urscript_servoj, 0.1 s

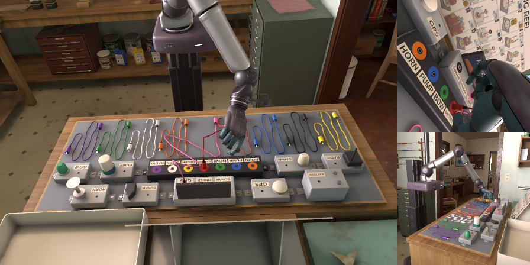R joints -15 60 21 87 77 -52 -93, 635 168 1004, 14 -52 -84, 99 15 8, 34, tips 16 13 109, 15 80 110, 7 43 74, -10 41 66, -21 39 60. Torso joints 864. Base. Camera 1314 123 1708, -73 -4 -68, 0 100 -6
servoj([-0.2626, 1.0474, 0.3630, 1.5240, 1.3405, -0.9019, -1.6167])
rq_move(166)
set_thumb([0.016, 0.013, 0.109])
set_index([0.015, 0.080, 0.110])
set_middle([0.007, 0.043, 0.074])
set_ring([-0.010, 0.041, 0.066])
set_little([-0.021, 0.039, 0.060])
set_torso([0.864])
set_base([0.000, 0.000, 0.0000])

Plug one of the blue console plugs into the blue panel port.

servoj([-0.3037, 1.0084, 0.4357, 1.5369, 1.4719, -1.0234, -1.3272])
rq_move(165)
set_thumb([0.016, 0.013, 0.110])
set_middle([0.007, 0.044, 0.074])
set_base([0.000, 0.000, 0.0001])
